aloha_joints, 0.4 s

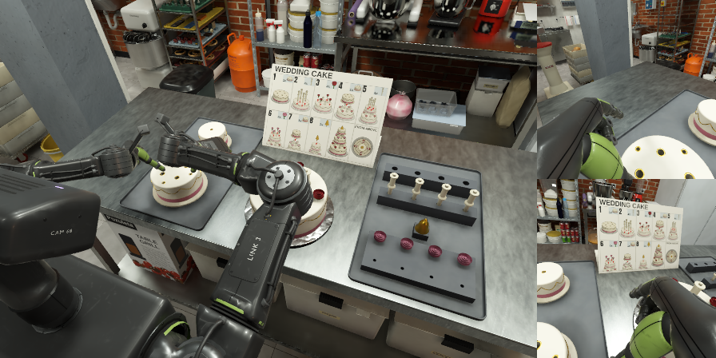R joints 104 3 -96 90 56 -85 130, 547 100 194, 28 35 -89, 85 -53 6, 72, tips 15 -13 123, 15 105 124, 6 43 74, -10 40 66, -22 39 59. L joints 79 61 -78 125 32 -101 134, 517 313 161, 57 -9 -82, -34 -93 -14, 72, tips 15 12 123, 16 -106 123, 6 -44 74, -10 -40 67, -21 -39 60. Torso joints 443. Base. Camera -33 -387 826, 63 33 -70, 41 -91 -7
[1.387, 1.066, -1.364, 2.179, 0.553, -1.760, 2.337, 0.75, 0.015, 0.012, 0.123, 0.016, -0.106, 0.123, 0.006, -0.044, 0.074, -0.010, -0.040, 0.067, -0.021, -0.039, 0.060, 1.819, 0.057, -1.683, 1.563, 0.986, -1.475, 2.265, 0.75, 0.015, -0.013, 0.123, 0.015, 0.105, 0.124, 0.006, 0.043, 0.074, -0.010, 0.040, 0.066, -0.022, 0.039, 0.059, 0.443, 0.000, 0.000, 0.000]

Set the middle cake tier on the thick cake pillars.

[1.390, 1.048, -1.367, 2.169, 0.551, -1.770, 2.337, 0.74, 0.015, 0.013, 0.122, 0.015, -0.106, 0.123, 0.006, -0.044, 0.075, -0.010, -0.040, 0.067, -0.021, -0.039, 0.060, 1.815, 0.070, -1.684, 1.566, 0.984, -1.467, 2.260, 0.75, 0.015, -0.013, 0.123, 0.016, 0.105, 0.124, 0.006, 0.043, 0.074, -0.010, 0.040, 0.066, -0.022, 0.039, 0.059, 0.443, -0.054, 0.071, -0.018]
